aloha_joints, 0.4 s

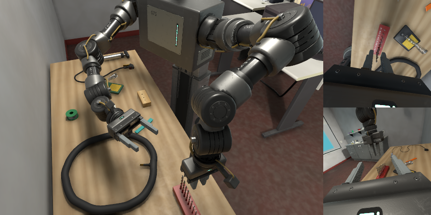R joints 72 -8 -94 61 3 25 -107, 536 308 222, -7 100 -1, 100 7 -1, 80. L joints -48 132 23 93 -55 25 16, 509 508 171, 0 -1 -100, 93 -36 0, 22. Torso joints 767. Base. Camera 816 643 762, -53 -50 -68, -70 72 2
[-0.842, 2.311, 0.399, 1.623, -0.953, 0.444, 0.276, 0.20, 1.248, -0.142, -1.645, 1.057, 0.051, 0.434, -1.859, 0.73, 0.767, 0.000, 0.000, 0.000]

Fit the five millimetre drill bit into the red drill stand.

[-0.761, 2.296, 0.373, 1.655, -1.000, 0.468, 0.257, 0.20, 1.248, -0.142, -1.645, 1.059, 0.051, 0.432, -1.859, 0.73, 0.766, 0.000, 0.000, 0.000]
